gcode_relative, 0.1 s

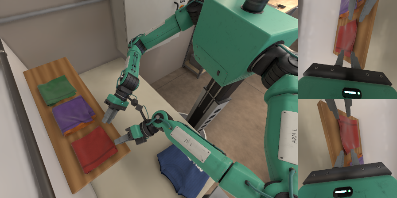R 684 27 1179, 72 43 -54, 54 14 83, 22. L 660 145 1182, 84 -15 -52, -54 -15 -83, 22. Base. Camera 657 366 1776, -28 -51 -81, -91 41 5

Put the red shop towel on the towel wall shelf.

T1 G91 G1 X-5.0 Y-1.8 Z2.7
T2 G91 G1 X-5.6 Y0.2 Z2.3
